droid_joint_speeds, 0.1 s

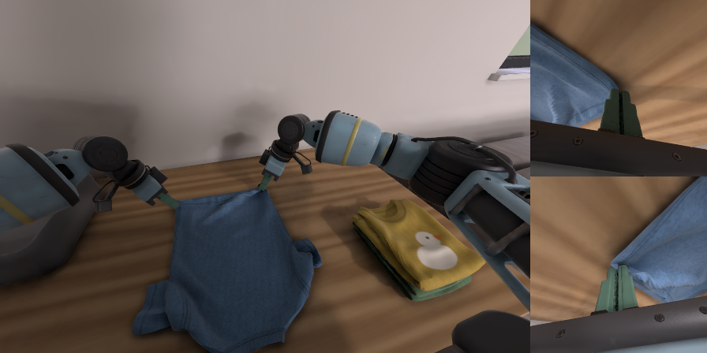R joints 124 32 -88 75 101 -71 162, 655 -133 792, 11 38 -92, -87 49 10, 3. L joints 125 32 -89 76 100 -71 162, 652 136 789, 11 -36 -93, 87 48 -9, 2. Torso joints 254. Base. Head -16 38. Camera 242 -23 1166, 76 -21 -62, -27 -96 0

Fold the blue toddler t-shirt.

[-0.02, -0.01, 0.00, -0.05, 0.00, 0.01, 0.03, 0.99, -0.01, -0.03, -0.01, -0.05, 0.00, -0.01, 0.05, 0.99, 0.000, 0.000, 0.000, 0.00, 0.00, 0.00]
